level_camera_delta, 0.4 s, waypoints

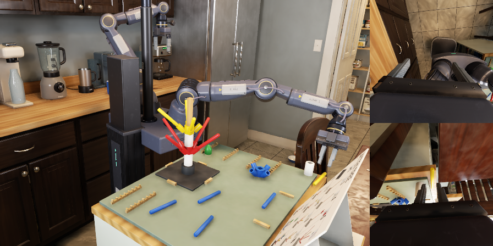R 559 522 1045, -37 82 -44, 77 0 -64, 26. L -131 173 1794, 0 100 0, 66 0 -75, 110. Base. Camera 580, 1 33 94, 100 -2 0

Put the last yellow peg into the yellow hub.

R500543493510506491500 L500500500 B500500500
